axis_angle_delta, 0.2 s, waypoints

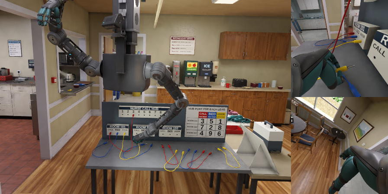R 470 -252 955, 0 0 -100, 100 0 0, 96, tips 15 -12 123, 21 106 124, 4 106 125, -13 107 122. L -218 36 41, -43 -25 -87, -49 87 0, 2, tips 18 -35 107, 18 -58 109, 7 -45 63, -10 -43 56. Base. Camera 1507 545 812, -95 -25 -19, -26 97 3

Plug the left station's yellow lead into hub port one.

right position: 0.0 0.0 0.0
left position: 2.6 1.7 3.1; rotation: 0.00 0.00 -1.00 4.5; gripper: 0.0; thumb: 0.2 -2.3 -1.5; index: 0.5 2.2 -1.6; middle: 0.0 0.1 0.1; ring: 0.0 0.0 0.0
